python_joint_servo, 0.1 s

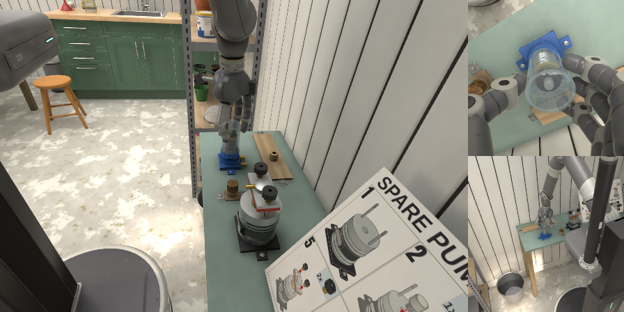R joints -9 45 3 114 -3 21 -51, 541 118 130, 4 6 -100, 57 82 7, 51, tips 0 -34 176, 30 27 177, 0 39 179, -30 27 176. Torso joints 925. Base. Camera 394 -486 481, 21 78 -59, 97 -22 6
arm.servo_j([-0.165, 0.782, 0.055, 1.988, -0.056, 0.370, -0.891])
arm.gripper.move(0.051)
arm.move_thumb(0.000, -0.034, 0.176)
arm.move_index(0.030, 0.027, 0.177)
arm.move_middle(0.000, 0.039, 0.179)
arm.move_ring(-0.030, 0.027, 0.176)
torso.move(0.925)
base.move(0.000, 0.000, 0.000)

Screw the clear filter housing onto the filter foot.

arm.servo_j([-0.283, 0.778, -0.059, 2.005, 0.126, 0.342, -0.565])
arm.gripper.move(0.035)
arm.move_thumb(0.000, -0.026, 0.174)
arm.move_index(0.030, 0.026, 0.176)
arm.move_middle(0.000, 0.024, 0.176)
